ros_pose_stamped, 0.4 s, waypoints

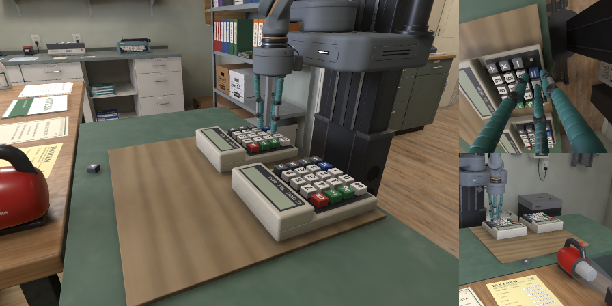R 268 52 69, 0 0 -100, -85 -52 -1, 32. Camera 663 676 328, -37 -83 -43, -91 41 0
pose: {position: {x: 0.2676, y: 0.0524, z: 0.0692}, orientation: {x: -0.872, y: 0.490, z: 0.000, w: 0.003}}
gripper: {position: 0.0316}

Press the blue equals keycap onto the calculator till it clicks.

pose: {position: {x: 0.2674, y: 0.0519, z: 0.0714}, orientation: {x: -0.872, y: 0.490, z: 0.000, w: 0.004}}
gripper: {position: 0.0318}
